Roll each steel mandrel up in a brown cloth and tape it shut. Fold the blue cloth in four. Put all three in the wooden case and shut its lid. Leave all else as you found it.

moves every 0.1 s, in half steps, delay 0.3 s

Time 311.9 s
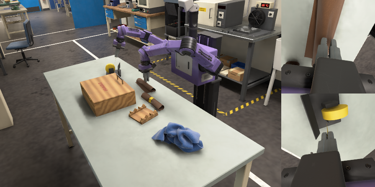C529 R439656691466594497406466491002e504634757 L500682623500600500586500551008e564606572

L505516503
L502516501
L500512500
L498508499
hold
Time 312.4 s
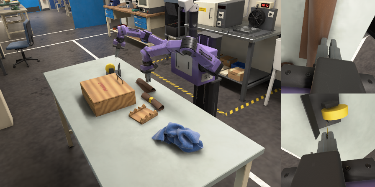C529 R439656691466594497406466491002e504634757 L503685624500600500586500551008e564606572

L495500497
L495498495
L495498495
L495498495
L495498495
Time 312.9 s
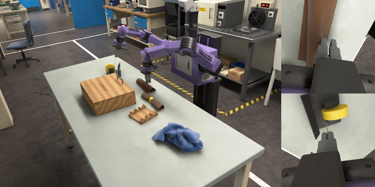C529 R439656691466594497406466491002e504634757 L502686624500600500586500551008e564606572

L495498497
L495498497
L495498497
L493498496
L493498496
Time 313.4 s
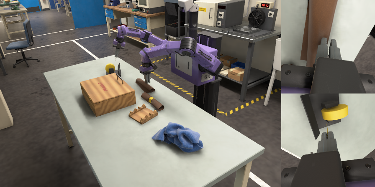C529 R439656691466594497406466491002e504634757 L501686623500600500586500551008e563606572

L493498496
L495500495
L495500495
L495500495
L495498495
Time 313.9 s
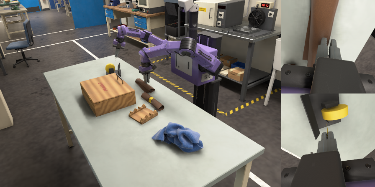C529 R439656691466594497406466491002e504634757 L499685622500600500586500551008e563607572

L493500496
L493500496
L493500496
L493500496
L493502496
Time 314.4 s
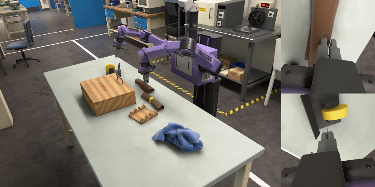C529 R439656691466594497406466491002e504634757 L498685621500600500586500551008e562607572

L493502496
L495502495
L493502496
L493502496
L493504496
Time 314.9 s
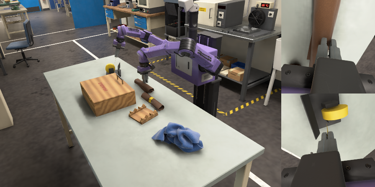C529 R439656691466594497406466491002e504634757 L497685620500600500586500551008e562608572

L493504496
L493504496
L492504494
L490504495
L490504493
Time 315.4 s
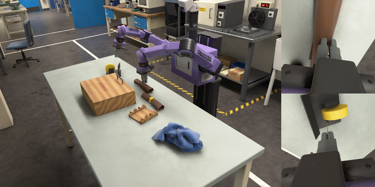C529 R439656691466594497406466491002e504634757 L495684620500600500586500551008e561608573

L490506495
L490506495
L492504494
L490504495
L490506493
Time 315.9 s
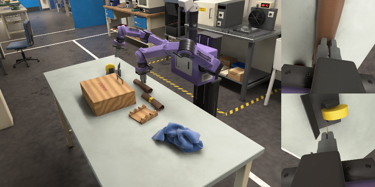C529 R439656691466594497406466491002e504634757 L493684618500600500586500551008e561609573

L490506493
L490506495
L490506495
L490506495
L492506494e493510496
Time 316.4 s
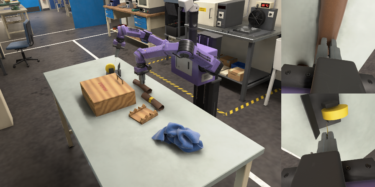C529 R439656691466594497406466491002e504634757 L491684617500600500586500551008e560610573

L490506495e493512496
L490506493
L490506493
L490504493
L490504493
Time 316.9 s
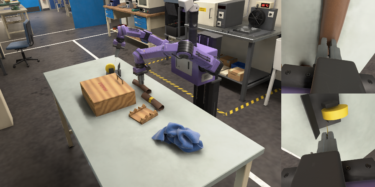C529 R439656691466594497406466491002e504634757 L489684616500600500586500551008e559611573

L490504493
L490504495499500498500
L490506495
L492506494
L495506495
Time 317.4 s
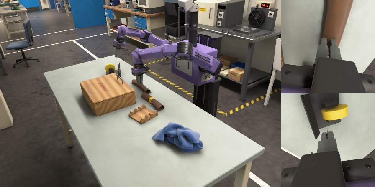C529 R439656691466594497406466491002e504634757 L487684615500600500586500551008e558613573

hold
hold
hold
L501498498
L505490496
